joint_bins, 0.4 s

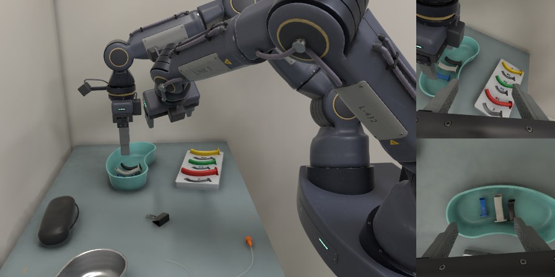R joints 3 44 2 67 -23 71 2, 588 -264 104, -1 0 -100, 9 -100 0, 86. L joints -12 48 31 86 4 32 -44, 474 -191 195, 4 -77 -64, -95 -23 21, 82. Torso joints 459. Camera 478 670 453, -10 -93 -34, -99 11 1

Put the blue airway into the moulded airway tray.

130 141 127 125 127 117 129 181 129 133 131 125 128 127 122 172 128
